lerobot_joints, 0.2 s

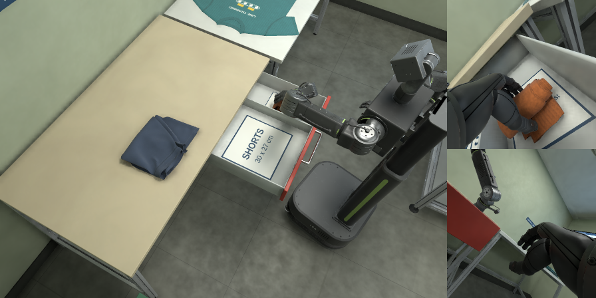R joints -60 58 -43 129 -118 -81 124, 167 -224 765, 82 -1 -58, 58 -1 82, 34, tips 13 16 105, 18 63 105, 3 63 105, -10 63 102, -23 65 92. L joints 86 7 -121 93 43 -74 120, 519 -12 724, 6 1 -100, -97 -24 -6, 62, tips 13 -2 104, 17 -77 105, 3 -76 105, -10 -77 102, -23 -78 91. Torso joints 621. Base. Camera 48 1128 2158, 31 -42 -86, -75 -66 5
{"right_j1.pos": -59.8, "right_j2.pos": 57.6, "right_j3.pos": -43.0, "right_j4.pos": 128.9, "right_j5.pos": -117.8, "right_j6.pos": -80.6, "right_j7.pos": 124.4, "right_grip.pos": 42, "right_thumb_x.pos": 12.9, "right_thumb_y.pos": 16.0, "right_thumb_z.pos": 104.7, "right_index_x.pos": 17.6, "right_index_y.pos": 62.6, "right_index_z.pos": 105.2, "right_middle_x.pos": 3.3, "right_middle_y.pos": 62.7, "right_middle_z.pos": 105.0, "right_ring_x.pos": -10.4, "right_ring_y.pos": 62.6, "right_ring_z.pos": 102.3, "right_little_x.pos": -23.2, "right_little_y.pos": 64.8, "right_little_z.pos": 91.9, "left_j1.pos": 86.4, "left_j2.pos": 7.0, "left_j3.pos": -120.8, "left_j4.pos": 93.1, "left_j5.pos": 42.5, "left_j6.pos": -74.5, "left_j7.pos": 119.7, "left_grip.pos": 77, "left_thumb_x.pos": 12.7, "left_thumb_y.pos": -1.8, "left_thumb_z.pos": 104.3, "left_index_x.pos": 17.3, "left_index_y.pos": -76.6, "left_index_z.pos": 105.2, "left_middle_x.pos": 3.4, "left_middle_y.pos": -76.4, "left_middle_z.pos": 105.4, "left_ring_x.pos": -10.4, "left_ring_y.pos": -77.0, "left_ring_z.pos": 101.7, "left_little_x.pos": -23.2, "left_little_y.pos": -77.9, "left_little_z.pos": 90.7, "t1.pos": 621.1, "forward.pos": 0.0, "left.pos": 0.0, "turn_left.pos": 0.0}

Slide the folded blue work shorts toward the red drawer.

{"right_j1.pos": -59.9, "right_j2.pos": 57.7, "right_j3.pos": -43.0, "right_j4.pos": 129.1, "right_j5.pos": -117.8, "right_j6.pos": -80.6, "right_j7.pos": 124.3, "right_grip.pos": 42, "right_thumb_x.pos": 13.0, "right_thumb_y.pos": 16.1, "right_thumb_z.pos": 104.7, "right_index_x.pos": 17.6, "right_index_y.pos": 62.7, "right_index_z.pos": 105.2, "right_middle_x.pos": 3.3, "right_middle_y.pos": 62.7, "right_middle_z.pos": 105.0, "right_ring_x.pos": -10.4, "right_ring_y.pos": 62.5, "right_ring_z.pos": 102.6, "right_little_x.pos": -23.3, "right_little_y.pos": 64.9, "right_little_z.pos": 91.9, "left_j1.pos": 86.8, "left_j2.pos": 7.4, "left_j3.pos": -119.7, "left_j4.pos": 93.4, "left_j5.pos": 45.5, "left_j6.pos": -73.8, "left_j7.pos": 117.9, "left_grip.pos": 77, "left_thumb_x.pos": 12.7, "left_thumb_y.pos": -2.0, "left_thumb_z.pos": 104.3, "left_index_x.pos": 17.5, "left_index_y.pos": -77.3, "left_index_z.pos": 104.5, "left_middle_x.pos": 3.4, "left_middle_y.pos": -76.3, "left_middle_z.pos": 105.5, "left_ring_x.pos": -10.4, "left_ring_y.pos": -77.1, "left_ring_z.pos": 101.6, "left_little_x.pos": -23.2, "left_little_y.pos": -78.5, "left_little_z.pos": 90.8, "t1.pos": 620.5, "forward.pos": 0.0, "left.pos": -0.2, "turn_left.pos": 0.0}
